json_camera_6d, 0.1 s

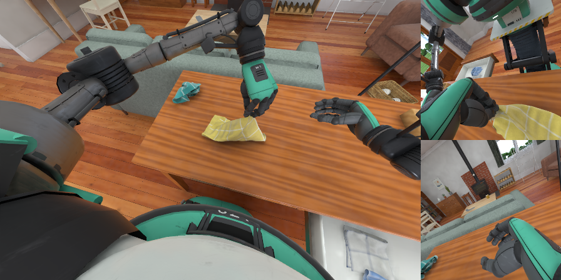R 331 -92 432, -73 -24 64, 57 -73 38, 32, tips 15 23 124, 21 70 125, 4 70 125, -13 71 121, -28 73 109. L 114 -81 422, 5 52 85, -36 -79 50, 0, tips 13 -45 123, 22 -47 124, 3 -49 126, -13 -47 122, -28 -49 109. Base. Head 15 54. Camera 1278, -3 -49 -87
{"right": {"position": [0.331, -0.092, 0.432], "rotation": [-0.377, -0.643, -0.667, 0.574, -0.727, 0.377], "gripper": 0.032, "thumb": [0.015, 0.023, 0.124], "index": [0.021, 0.070, 0.125], "middle": [0.004, 0.070, 0.125], "ring": [-0.013, 0.071, 0.121], "little": [-0.028, 0.073, 0.109]}, "left": {"position": [0.114, -0.081, 0.422], "rotation": [-0.930, 0.334, -0.151, -0.363, -0.787, 0.499], "gripper": 0.000, "thumb": [0.013, -0.045, 0.123], "index": [0.022, -0.047, 0.124], "middle": [0.003, -0.049, 0.126], "ring": [-0.013, -0.047, 0.122], "little": [-0.028, -0.049, 0.109]}, "base": [0.000, 0.000, 0.000], "head": [0.263, 0.942]}

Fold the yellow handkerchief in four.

{"right": {"position": [0.327, -0.091, 0.431], "rotation": [-0.373, -0.649, -0.663, 0.588, -0.718, 0.372], "gripper": 0.032, "thumb": [0.015, 0.023, 0.124], "index": [0.021, 0.070, 0.125], "middle": [0.004, 0.070, 0.125], "ring": [-0.013, 0.071, 0.121], "little": [-0.028, 0.073, 0.109]}, "left": {"position": [0.102, -0.098, 0.402], "rotation": [-0.870, 0.445, -0.212, -0.489, -0.725, 0.486], "gripper": 0.000, "thumb": [0.017, -0.059, 0.117], "index": [0.020, -0.038, 0.120], "middle": [0.004, -0.043, 0.122], "ring": [-0.013, -0.047, 0.122], "little": [-0.028, -0.049, 0.109]}, "base": [0.000, 0.000, 0.000], "head": [0.262, 0.942]}
